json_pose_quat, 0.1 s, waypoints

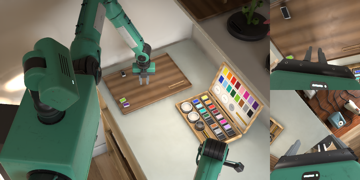R 541 51 237, 0 0 -100, 0 -100 0, 110. L 240 658 58, 0 -1 -100, 99 11 0, 22. Camera 400 -592 1509, -11 63 -77, 99 12 -4
{"right": {"position": [0.541, 0.051, 0.237], "rotation": [0.001, 1.000, 0.000, -0.001], "gripper": 0.110}, "left": {"position": [0.240, 0.658, 0.058], "rotation": [0.004, 0.668, 0.744, -0.002], "gripper": 0.022}}

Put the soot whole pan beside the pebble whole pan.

{"right": {"position": [0.541, 0.051, 0.238]}, "left": {"position": [0.152, 0.717, 0.058], "rotation": [0.004, 0.565, 0.825, -0.005]}}
